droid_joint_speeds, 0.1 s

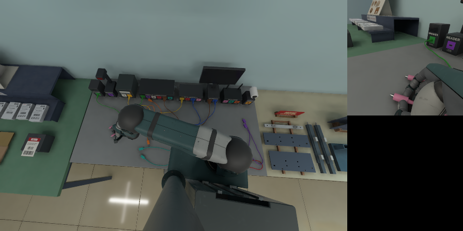R joints -80 79 90 -39 52, 138 621 -3, -40 47 -79, 76 65 0, 0, tips 18 34 106, 19 56 108, 6 43 69. Torso joints 778. Base. Head 9 69. Camera -5 181 903, 36 5 -93, 15 -99 0

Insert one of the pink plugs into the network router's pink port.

[0.00, -0.02, 0.01, 0.01, 0.00, 1.00, 0.009, 0.019, -0.018, 0.005, -0.020, -0.011, 0.000, 0.000, -0.010, 0.000, 0.000, 0.000, 0.00, 0.00, 0.00]
